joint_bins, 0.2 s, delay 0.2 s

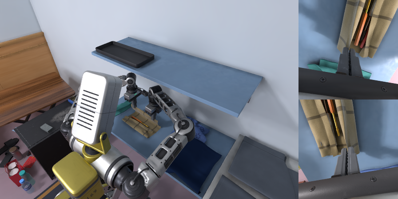R joints 107 9 -95 77 -72 87 -21, 459 30 89, 0 8 -100, 100 -1 0, 2. L joints 96 43 -79 94 97 -103 -38, 466 199 92, 0 -4 -100, -100 1 0, 2. Torso joints 186. Base. Camera -152 -477 873, 59 51 -63, 64 -76 -3

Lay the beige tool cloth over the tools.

130 132 129 146 129 125 141 8 127 137 131 146 132 128 138 9 128 128 128 128
